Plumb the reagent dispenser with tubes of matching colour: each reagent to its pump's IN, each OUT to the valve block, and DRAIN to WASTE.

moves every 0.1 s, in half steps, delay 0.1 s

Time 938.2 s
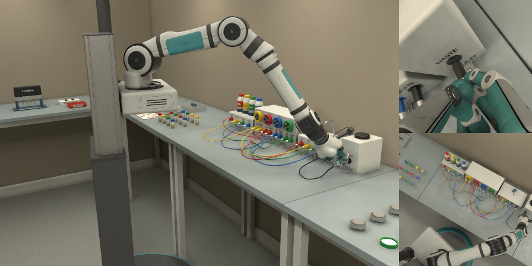C516 R628632605564569533438572468017t500529595i509499647m498493633r507489613l490500647e526510599

R510498508509498480500t500498503
R510496508506500487500
hold
Ri493493498l505493499
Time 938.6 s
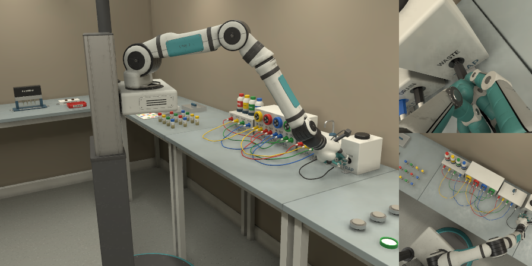C516 R629632605570561537446579473016t500529594i508501646m498494633r507489613l490502646e526512597

Rl503495499
R509496507502500496500t500499506i496495499r506494482l503495500
R511496510506500490500
R513494511509498483500i497495500r505494482
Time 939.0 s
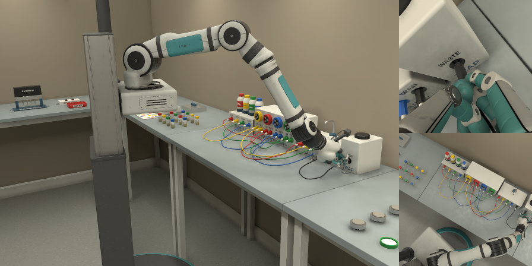C516 R629632605572558538448581474017t500529595i508502646m498493633r507488611l489503646e526513597

R516494511511498479500i498493500r505495482l502493500
R517494513511500479500l501492501
R516494511505500485500i495493499l503493500
hold
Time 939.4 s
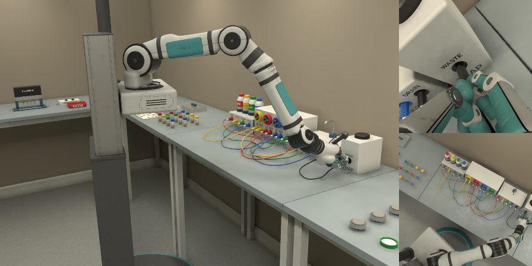C516 R630632605577548541456588479017t500530593i509504645m498493633r507489611l490505645e527517595

hold
R514494512
R514494512502500496500
R516494516507498491500
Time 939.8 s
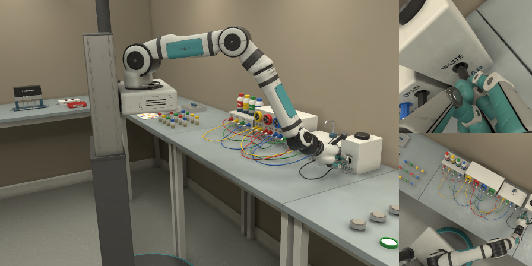C516 R630631605578547541458588479017t500530594i509505645m498493633r507489610l490507645e527517595

R519494517506498487500
R519494517505498488500
hold
hold
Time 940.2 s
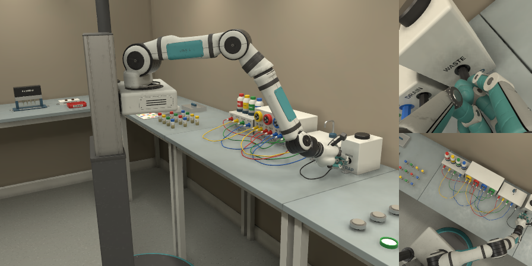C516 R631631606580542543462591482017t500530593i509505645m498493633r507489610l490506645e527520595

R501496506492500514500t500498505r503497493
R492500498484500528500i497495500l502495500
R492498498487500522500i496498499l502498500
Rt500498506i496501498r503497494l502502499
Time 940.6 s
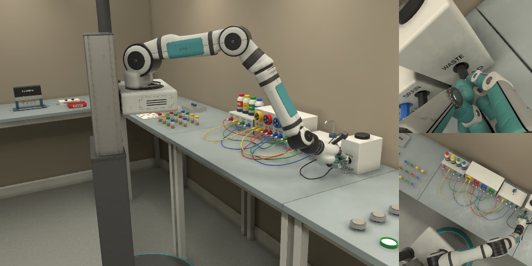C516 R630632606574555539451584475017t500529593i509500647m498493633r507489611l490501646e527514597

Rr503497493
Rt500499506
Rt500499506i504499500r503497493l497499500
Rl497498501
Rl497497500
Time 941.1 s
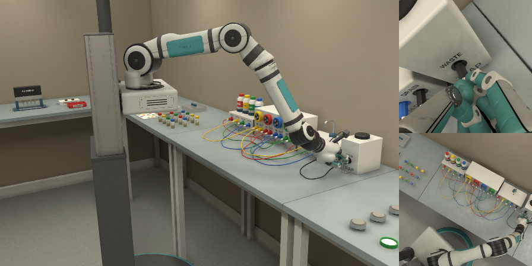C516 R630632606574555539451583475017t500530595i511500647m498493633r507489612l489503646e527514597

Rt500498504i503499500r503497493l497498500
Ri503497500r503497493l497496500
Rt500497504i503496500l497496500
Ri502497500l498496500
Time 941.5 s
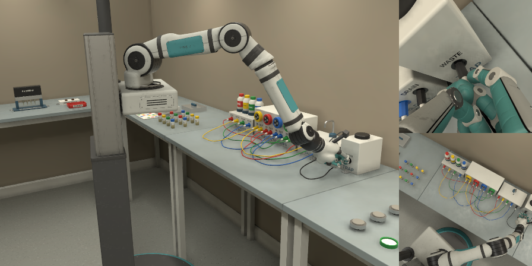C516 R629632605574555539451583475017t500530594i514498647m498493633r507490612l486499646e527514596

Rt500498505i501498500l499497500
hold
Rt500499506
Rt500499506
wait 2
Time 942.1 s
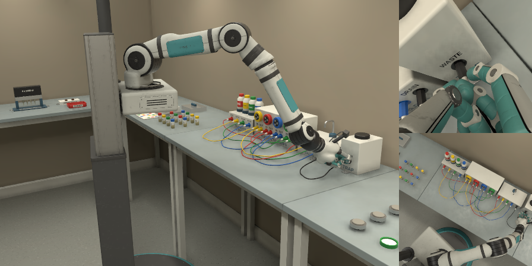C516 R629632605574555539451583475017t500530595i516495647m498493633r507489612l485496646e527514596

R488490495498498504500t500498504
R478482490495498508500
R477480488491498517500r503497493
R479484489488498523500
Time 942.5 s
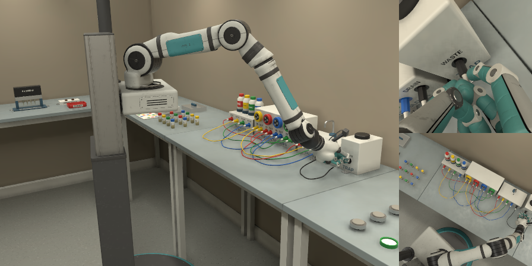C516 R626630604569561538446579472016t500530594i516495647m498493633r507490612l485496646e525508596

R486486492487498524500
R487488494487498522500t500498505
R491490496489498516500t500499506
R493494497493500511500
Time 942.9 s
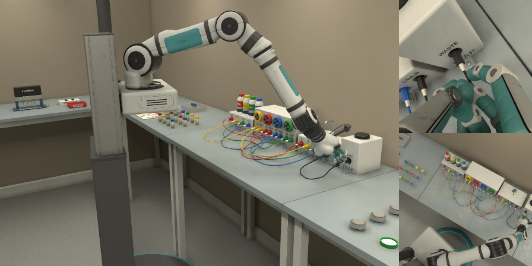C516 R624628602559573533436568465017t500529595i516495647m498493633r507489612l485496646e524503598

R497496499497500507500
hold
Rt500498504
Rt500497503
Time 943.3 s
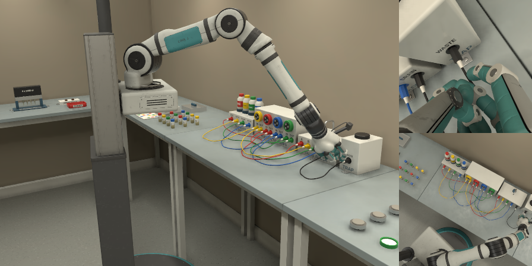C516 R623628602556576532433565463017t500530594i516495647m498493633r507490612l485496646e524502598

R495496499t500497504
R484486493
R473472486
R455454475
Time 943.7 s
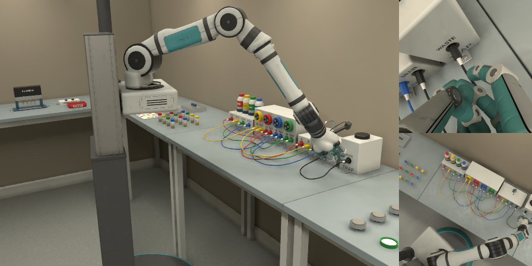C516 R620625600556576532433565463016t500529594i516495647m498493633r507489612l485496646e522499598

R441440468t500499506
R431430462t500499506
R426428462
R425428461
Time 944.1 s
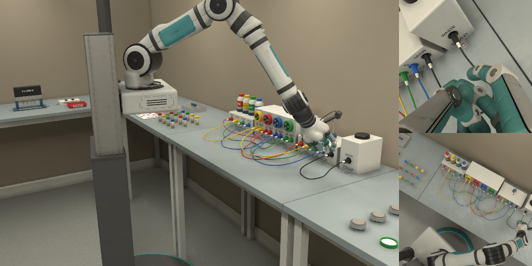C516 R605610592557576531433565464016t500530594i516495647m498493633r507490612l485496646e513483594

R428430461t500498504
R437436465t500498504
R448448471
R462462479
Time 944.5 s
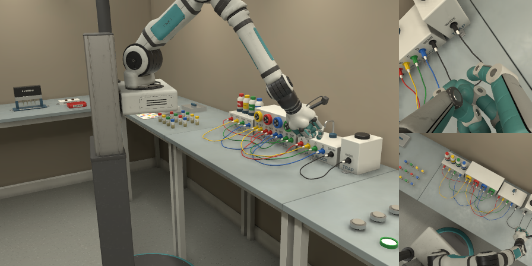C516 R594599586557576531433565463016t500529594i516495647m498493633r507489612l485496646e501471592

R474474488t500498505
R485486495
Rt500499506
hold
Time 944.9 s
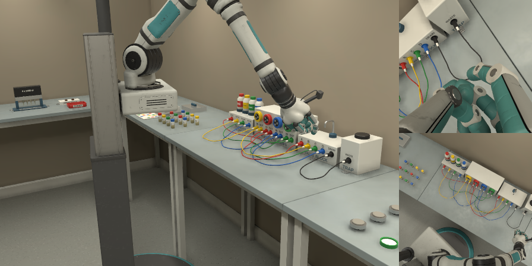C516 R590595584556576532433565464017t500529595i516495647m498493633r507489612l485496646e498468592

hold
Rt500469543i501499500m508515511r483525535l499499501
Rt500455549i504498500m511520512r481527534l495498500
Rt500450546i508497500m514523511r481529529l492497500
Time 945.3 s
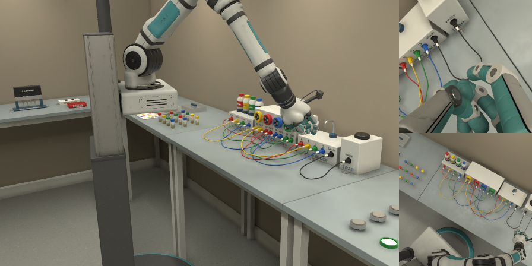C516 R590595584556576532433565463002t500514624i516495647m505507643r496499636l484495647e498468592

Rt500459523i510497500m512515503r490519509l490496500
Rt500473510i511496500m509514502r493516503l489496500
Rt500483502i512496500m509512501r492513501l488496500
Rt500487500i512496500m508511500r491513501l488496500
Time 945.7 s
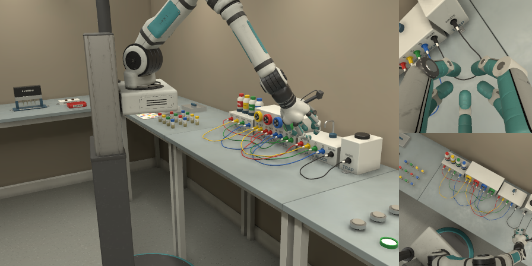C516 R590595584556576532433565463040t500472647i528491646m517523646r484522646l472491646e498468592

Rt500487499i512496500m507511500r492511500l488496500
Rt500487500i512496500m507511500r492510500l488496500
Rt500487500i512496500m507510500r493510500l488496500
Rt500488500i512496500m507510500r493510500l488496500
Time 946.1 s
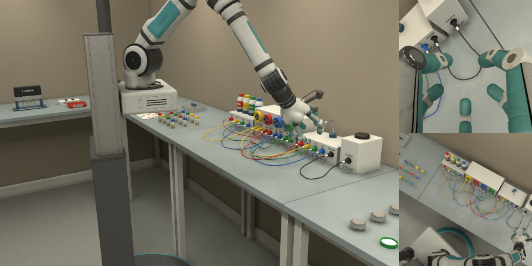C516 R590595584556576532433565463071t500456646i541486646m525535646r474535647l458486646e498468592

Rt500488500i512496500m508510500r493510500l489496500
Rt500488500i512496500m508510500r493510500l489496500
Rt500488500i512496500m508510500r492510500l489496500
Rt500489500i512496500m507510500r492510500l488497500
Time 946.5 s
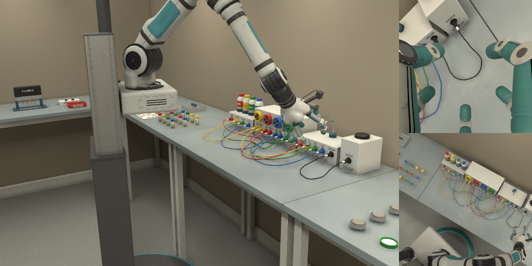C516 R590595584556576532433565463099t500441646i555482647m534547647r466546647l446482647e498468592

Rt500489500i511496500m507510500r493510500l488497500
Rt500489500i511496500m507510500r493510500l488496500
Rt500490500i511496500m507510500r493510500l488496500
Rt500490500i512497500m507510500r493510500l488496500
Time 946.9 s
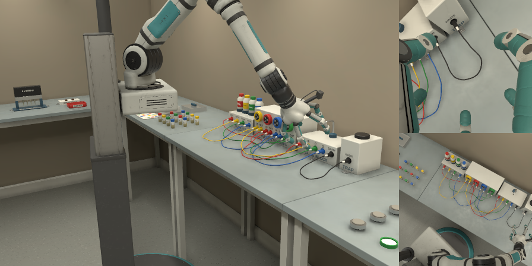C516 R590595584556576532433565463127t500428646i568477647m542558647r458558647l432478647e498468592

Rt500488500i512497500m507510500r493510500l489496500
Rt500489501i511497500m506509500r493509500l490497500
Rt500489500i510497500m506509500r495507500l490497500
Rr496506500
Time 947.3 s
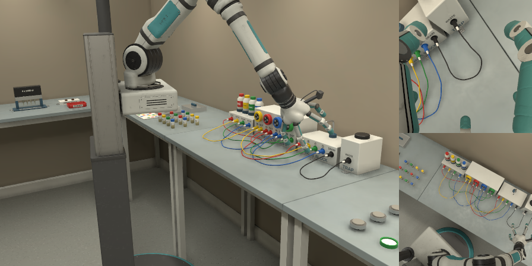C516 R590595584556576532433565463156t500414647i583473647m551570647r449569647l418473647e498468592

hold
Rt500498500
Rt500499500
hold
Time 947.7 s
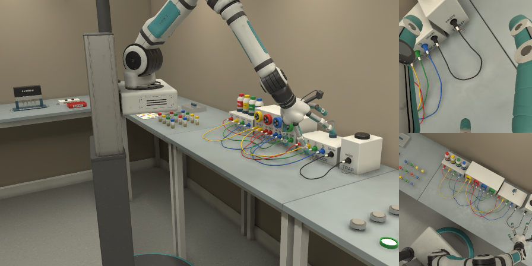C516 R590595584556576532433565463158t500410647i586472647m553573647r447573647l414472647e498468592

hold
hold
hold
hold
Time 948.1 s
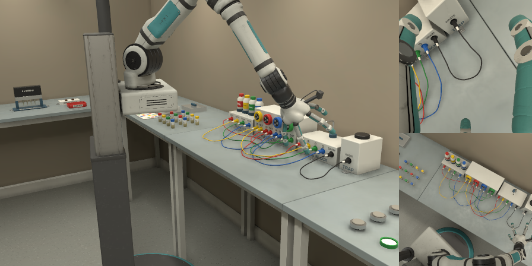C516 R590595584556576532433565463158t500410647i586472647m553573647r447573647l414472647e498468592

hold
hold
hold
hold
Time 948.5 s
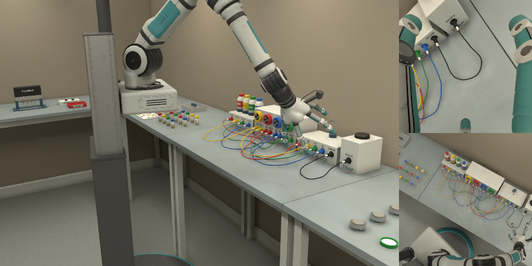C516 R590595584556576532433565463158t500410647i586472647m553573647r447573647l414472647e498468592

done
